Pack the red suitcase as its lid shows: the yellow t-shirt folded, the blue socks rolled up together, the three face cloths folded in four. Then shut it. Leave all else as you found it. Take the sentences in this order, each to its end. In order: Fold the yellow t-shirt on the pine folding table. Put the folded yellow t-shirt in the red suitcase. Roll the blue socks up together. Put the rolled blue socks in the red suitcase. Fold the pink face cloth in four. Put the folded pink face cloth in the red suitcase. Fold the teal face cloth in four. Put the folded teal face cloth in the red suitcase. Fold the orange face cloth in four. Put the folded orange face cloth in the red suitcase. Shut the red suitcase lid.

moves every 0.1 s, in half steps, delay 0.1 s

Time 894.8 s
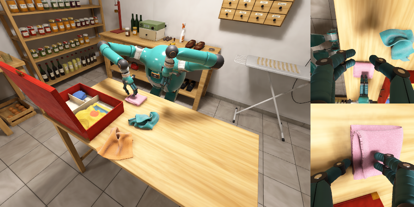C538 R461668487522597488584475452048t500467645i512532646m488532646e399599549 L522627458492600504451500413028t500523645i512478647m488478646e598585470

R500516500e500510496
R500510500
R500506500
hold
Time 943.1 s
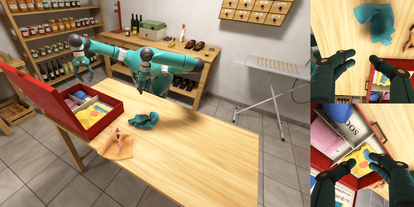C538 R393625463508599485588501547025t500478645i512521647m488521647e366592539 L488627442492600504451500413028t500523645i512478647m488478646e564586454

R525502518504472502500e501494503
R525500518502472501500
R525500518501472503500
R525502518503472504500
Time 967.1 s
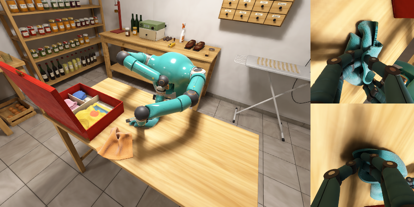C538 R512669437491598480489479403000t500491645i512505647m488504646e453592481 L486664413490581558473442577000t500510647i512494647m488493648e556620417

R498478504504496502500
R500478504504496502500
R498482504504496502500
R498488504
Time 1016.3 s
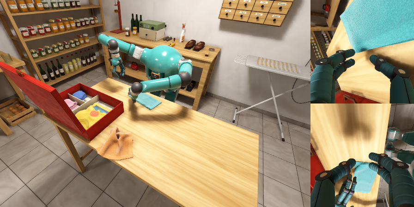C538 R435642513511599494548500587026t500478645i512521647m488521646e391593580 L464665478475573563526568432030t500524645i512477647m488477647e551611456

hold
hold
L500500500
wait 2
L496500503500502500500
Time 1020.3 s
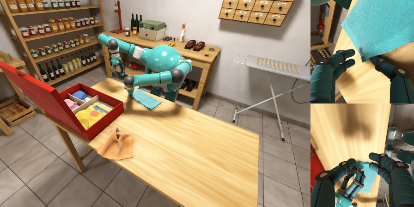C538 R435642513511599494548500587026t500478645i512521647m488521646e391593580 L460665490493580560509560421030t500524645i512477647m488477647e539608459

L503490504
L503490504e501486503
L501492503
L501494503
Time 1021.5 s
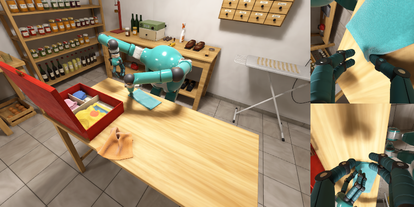C538 R435642513511599494548500587026t500478645i512521647m488521646e391593580 L460663491493580560509560421030t500524645i512477647m488477647e539606460

L490512502
L490512502
L488510501
L488508503
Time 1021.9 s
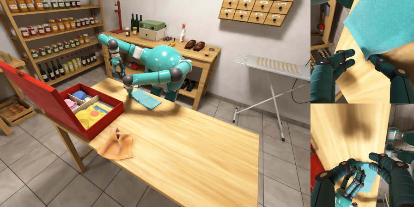C538 R435642513511599494548500587026t500478645i512521647m488521646e391593580 L458665492493580560509560421030t500524645i512477647m488477647e536608461

L486508502
L485508500
L488506497
L489502495
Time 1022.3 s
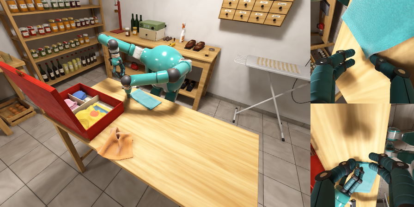C538 R435642513511599494548500587026t500478645i512521647m488521646e391593580 L455667492493580560509560421030t500524645i512477647m488477647e533609462

L488500492
L487500490
L490500489
L492500489
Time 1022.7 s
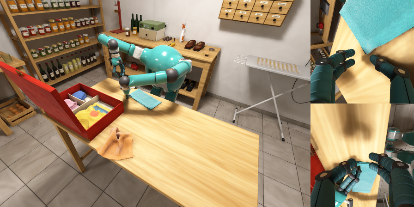C538 R435642513511599494548500587026t500478645i512521647m488521646e391593580 L453667490493580560509560421030t500524645i512477647m488477647e531610463

L493500492497502501500
L494498493496504500500
L497494492496504500500
L497494492496504498500
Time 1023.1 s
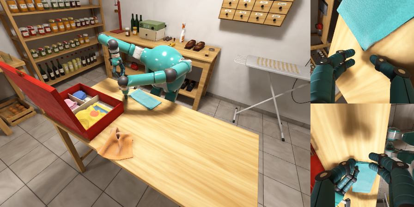C538 R435642513511599494548500587026t500478645i512521647m488521646e391593580 L451666488494581558508559419030t500524645i512477647m488477647e528610464

L497494492496504498500
L499492493496504500500
L502490492496504500500
L503488493496504500500
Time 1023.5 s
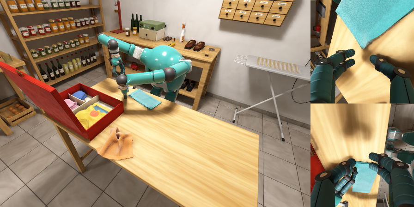C538 R435642513511599494548500587026t500478645i512521647m488521646e391593580 L451665486496583556505556417030t500524645i512477647m488477647e527609465

L504490495496504500500
L504494497
L501498498
hold
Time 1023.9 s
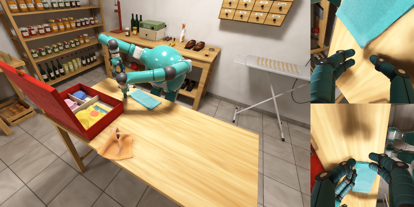C538 R435642513511599494548500587026t500478645i512521647m488521646e391593580 L452663485497584554504555416030t500524645i512477647m488477647e527607465

hold
R504500502500506500500t500495500i500505500m500505500 L500496500497508501500t500503500i500497500m500497500
R507500503501512498500 L500492500496516503500
R511502505501518498500 L500488500496524505500
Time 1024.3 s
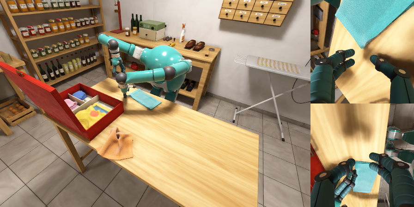C538 R436642513512599493552500585033t500474645i512524647m488524647e391593580 L452662485499584553499553416034t500526646i512475647m488475647e526607466

R513502506501522498500 L499486502495530506500
R515504505501524498500 L499486502492532507500
R515504505501524498500 L499488502492530507500
R514504504501524498500 L500488500493530506500
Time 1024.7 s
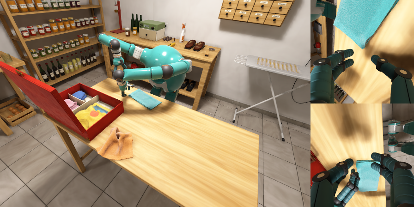C538 R439643514512599492564499577036t500473645i512526647m488526647e391593581 L452660485506587549480549415036t500527646i512474647m488474647e523606468

R514504504503522499500 L500488500495532506500
R516506503503522499500 L497490501495532506500
R516506503501524498500e504490500 L497492501493530506500
R514506502501524498500 L499492502492530507500
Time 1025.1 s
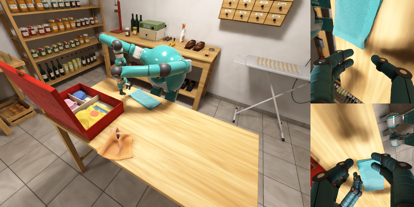C538 R442644515511599491576497564036t500473645i512526647m488526647e391592580 L452658485513589543458544421036t500527646i512474647m488474647e519605471

R514506504502524496500 L501492503494532508500
R516508503502524496500 L501492503493532506500
R516508503501522498500 L499494502493532506500
R514506502501522498500 L499494502494530508500
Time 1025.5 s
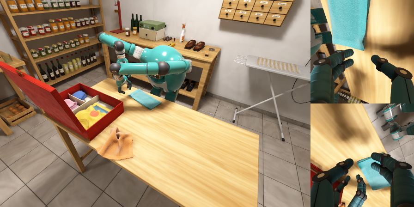C538 R445646516511599490587495550036t500473645i512526647m488526647e392591580 L452656485517592535439538431036t500527646i512474647m488474647e516604474

R515506500501524498500 L500496500494530508500
R517508501501524498500 L500496500493530506500
R517510501501522498500 L499498502493532506500
R515508500501524498500 L499498502493532506500
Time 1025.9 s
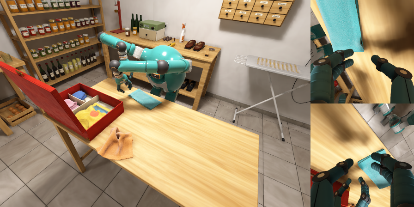C538 R449647516510599489594494534036t500473645i512526647m488526647e392590578 L452655485520594526423532445036t500527646i512474647m488474647e515602475

R515508500501524498500 L501498503495530506500
R515508500503524499500 L501498503497530507500
R515510500503524499500e507488490 L501500503497532505500
R516510499501524498500 L501502503500532504500
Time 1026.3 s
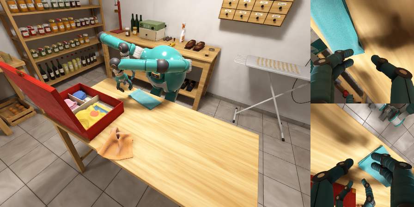C538 R452649516509599488599493514036t500473645i512526647m488526647e393589575 L452655486521596517409525467036t500527646i512474647m488474647e515601476

R516510499501524498500 L502502505500532504500
R516512499501524498500 L503504508500532504500
R518512499501524498500 L502504510500532504500e504492502
R518512499501526498500 L504504511500532504500
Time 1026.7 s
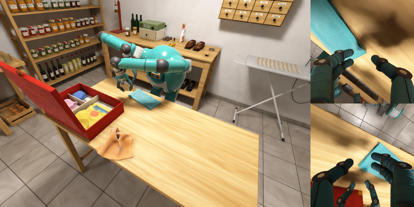C538 R456652516508599487600491496036t500473645i512526647m488526647e395588572 L453656487521597513403522489036t500527646i512474647m488474647e515600476

R517512497501526498500 L504504511500532504500
R517514497501524498500 L506506511502532505500
R517516497501524498500 L505506513503532504500
R519516498501524498500 L506506516501532503500
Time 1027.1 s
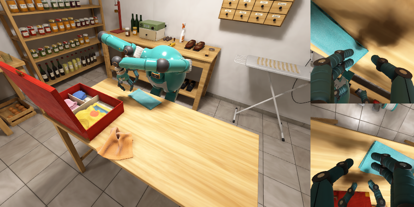C538 R459654515507599486597490480036t500473645i512526647m488526647e396587569 L454657489520598509402519510036t500527646i512474647m488474647e516600476

R519516498502526496500 L506508516500532504500
R517516497501524498500 L506510516500532504500
R518516495501524498500e515490478 L506510516500532504500
R520516496501524498500 L508510517502532505500
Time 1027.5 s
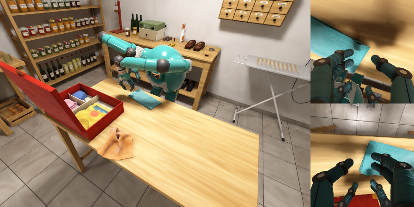C538 R464658515506599486591489460036t500473645i512526647m488526647e399586563 L455659493519598503408517536036t500527646i512474647m488474647e516600475

R520516496501526498500 L508510517502532505500
R518518495501526498500 L507512519501532503500
R518518495501524498500 L507512519501530503500
R515516496501518498500 L506510516501524503500
